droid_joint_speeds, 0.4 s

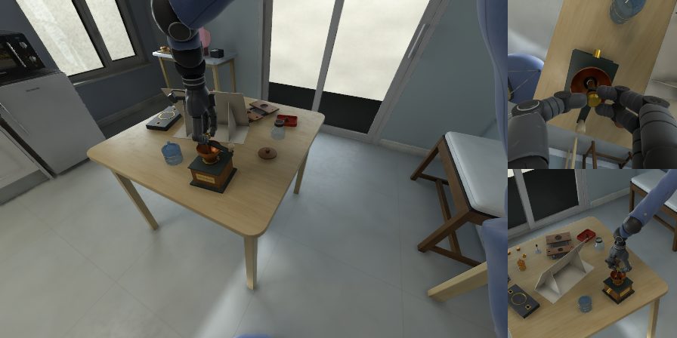R joints 138 0 -127 102 -46 36 -161, 698 143 193, 7 -1 -100, 99 -12 7, 12, tips 0 -19 158, 15 15 160, -15 15 160. Torso joints 454. Base. Camera 139 -4 555, 74 -2 -68, -3 -100 0

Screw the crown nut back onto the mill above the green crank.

[-0.02, 0.00, 0.00, 0.02, 0.01, -0.06, 0.02, 1.00, 0.000, 0.000, 0.000, 0.000, 0.000, 0.000, 0.000, 0.000, 0.000, 0.000, 0.000, 0.000, 0.000]
